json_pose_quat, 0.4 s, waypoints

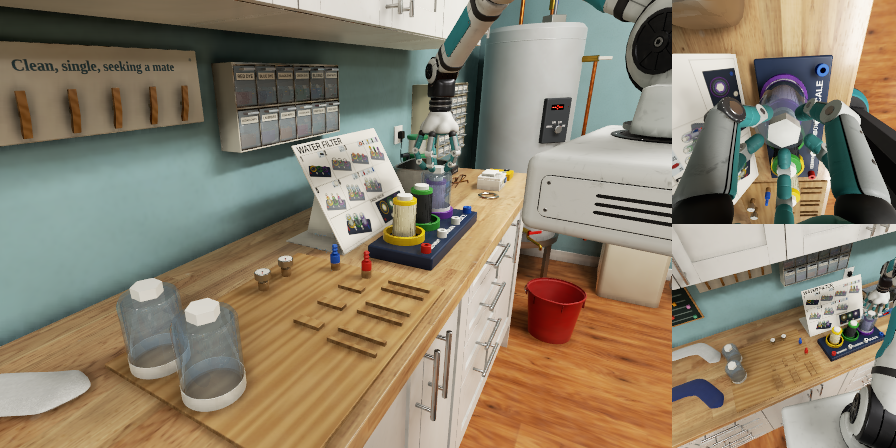R 610 -385 181, 0 0 -100, -70 72 0, 53, tips 0 -34 147, 33 -10 147, 20 28 147, -20 28 146, -33 -11 147. Base. Camera 20 645 416, 66 -68 -33, -72 -69 -3
{"arm": {"position": [0.610, -0.385, 0.181], "rotation": [0.000, -0.377, 0.926, 0.000], "gripper": 0.053, "thumb": [0.000, -0.034, 0.147], "index": [0.033, -0.010, 0.147], "middle": [0.020, 0.028, 0.147], "ring": [-0.020, 0.028, 0.146], "little": [-0.033, -0.011, 0.147]}, "base": [0.000, 0.000, 0.000]}

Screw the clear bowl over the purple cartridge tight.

{"arm": {"position": [0.610, -0.385, 0.179], "rotation": [-0.001, -0.379, 0.925, 0.000], "gripper": 0.044, "thumb": [0.000, -0.029, 0.147], "index": [0.027, -0.009, 0.147], "middle": [0.017, 0.024, 0.147], "ring": [-0.018, 0.024, 0.146], "little": [-0.028, -0.010, 0.147]}}
